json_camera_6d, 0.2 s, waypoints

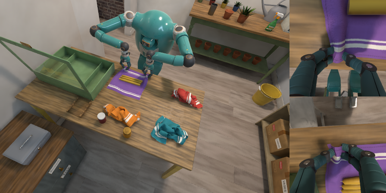R -182 -273 1405, -8 57 82, 93 34 -14, 9, tips 0 -13 145, 12 13 147, -12 13 146. L 24 -199 1377, -10 57 81, -93 -34 13, 10, tips 0 15 145, 12 -12 146, -12 -12 146. Base. Camera 1021, 9 -57 -81
{"right": {"position": [-0.182, -0.273, 1.405], "rotation": [0.358, -0.750, 0.556, 0.930, 0.338, -0.144], "gripper": 0.009, "thumb": [0.000, -0.013, 0.145], "index": [0.012, 0.013, 0.147], "middle": [-0.012, 0.013, 0.146]}, "left": {"position": [0.024, -0.199, 1.377], "rotation": [-0.353, 0.744, -0.567, -0.931, -0.341, 0.131], "gripper": 0.010, "thumb": [0.000, 0.015, 0.145], "index": [0.012, -0.012, 0.146], "middle": [-0.012, -0.012, 0.146]}, "base": [0.000, 0.000, 0.000]}

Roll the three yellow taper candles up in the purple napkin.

{"right": {"position": [-0.179, -0.270, 1.406], "rotation": [0.359, -0.751, 0.555, 0.930, 0.339, -0.142], "gripper": 0.000, "thumb": [0.000, -0.008, 0.146], "index": [0.012, 0.006, 0.147], "middle": [-0.012, 0.007, 0.147]}, "left": {"position": [0.022, -0.198, 1.378], "rotation": [-0.346, 0.747, -0.568, -0.934, -0.333, 0.131], "gripper": 0.000, "thumb": [0.000, 0.008, 0.145], "index": [0.012, -0.006, 0.146], "middle": [-0.012, -0.006, 0.146]}, "base": [0.000, 0.000, 0.001]}
